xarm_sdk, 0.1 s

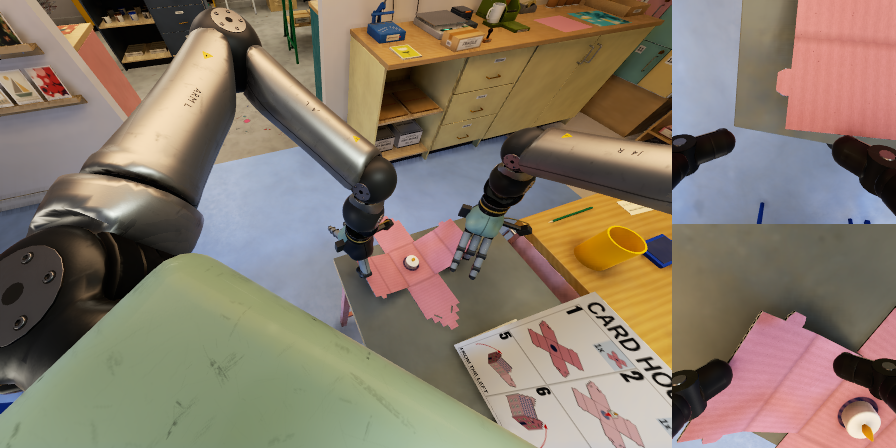R 576 -134 77, -9 -8 -99, -100 -2 9, 60, tips 0 -40 136, 23 103 129, 0 37 137, -23 100 132. L 389 129 76, 6 5 -100, -61 -79 -8, 57, tips 0 38 136, 23 -99 132, 0 -37 137, -23 -102 129. Base. Camera 118 35 653, 49 27 -83, 48 -88 0
right.set_servo_cartesian([575.7, -133.6, 77.0, 174.9, -4.3, -88.2])
right.set_gripper_position(403)
right.move_thumb(0.0, -40.5, 136.3)
right.move_index(23.0, 102.7, 129.1)
right.move_middle(0.0, 37.0, 137.3)
right.move_ring(-23.0, 99.7, 131.8)
left.set_servo_cartesian([388.9, 128.8, 75.8, -175.4, -1.0, -37.8])
left.set_gripper_position(386)
left.move_thumb(0.0, 38.2, 135.9)
left.move_index(23.0, -99.4, 132.0)
left.move_middle(0.0, -36.7, 137.2)
left.move_ring(-23.0, -102.5, 129.4)
base.move(0.0, 0.0, 0.0)

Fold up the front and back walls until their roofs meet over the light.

right.set_servo_cartesian([563.6, -121.5, 101.2, 175.3, -5.2, -88.3])
right.set_gripper_position(380)
right.move_thumb(0.0, -37.3, 135.6)
right.move_index(23.0, 103.0, 128.4)
right.move_middle(0.0, 36.9, 137.4)
right.move_ring(-23.0, 103.7, 127.8)
left.set_servo_cartesian([405.4, 117.1, 102.1, -175.5, 0.1, -37.3])
left.set_gripper_position(390)
left.move_thumb(0.0, 39.1, 135.2)
left.move_index(23.0, -102.8, 128.7)
left.move_middle(0.0, -36.9, 137.7)
left.move_ring(-23.0, -102.4, 129.4)
base.move(-0.1, 0.0, 0.0)
